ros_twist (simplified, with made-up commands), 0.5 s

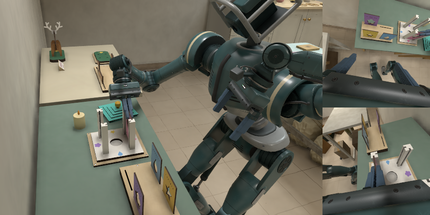R 433 -127 129, 12 75 -65, 99 -16 0, 3. L 296 211 271, 39 -20 -90, -29 -95 9, 110. Base. Camera 774 666 671, -44 -74 -50, -87 48 6

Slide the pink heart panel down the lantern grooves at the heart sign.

right_twist: {linear: {x: 0.000, y: 0.000, z: -0.011}, angular: {x: 0.00, y: -0.01, z: 0.00}}
right_gripper: {position: 0.018}
left_twist: {linear: {x: 0.000, y: 0.000, z: 0.000}, angular: {x: 0.00, y: 0.00, z: 0.00}}
left_gripper: {position: 0.110}
cmd_vel: {linear: {x: 0.000, y: 0.000}, angular: {z: 0.000}}
